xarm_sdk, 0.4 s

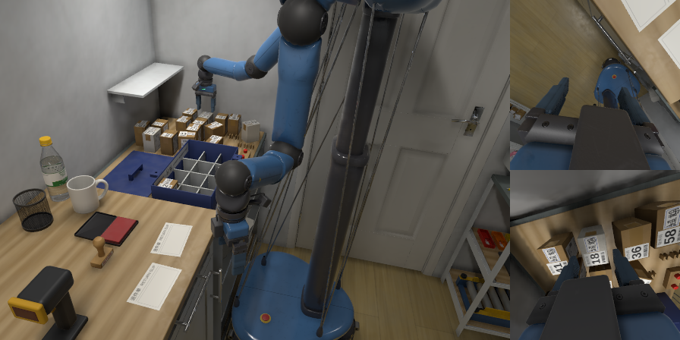R 558 -479 934, 0 0 -100, -100 5 0, 65. L 160 510 1000, 0 0 -100, 56 -83 0, 94. Base. Camera 11 1117 1639, 14 -83 -53, -98 -21 6
right.set_servo_cartesian([558.2, -478.8, 934.0, 179.9, -0.2, -93.1])
right.set_gripper_position(585)
left.set_servo_cartesian([159.8, 510.1, 1000.0, 180.0, 0.2, 34.3])
left.set_gripper_position(850)
base.move(0.0, 0.0, 0.0)

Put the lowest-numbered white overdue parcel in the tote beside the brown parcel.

right.set_servo_cartesian([560.3, -478.9, 904.9, 180.0, -0.2, -93.1])
left.set_servo_cartesian([160.1, 510.0, 1000.1, 180.0, 0.2, 34.3])
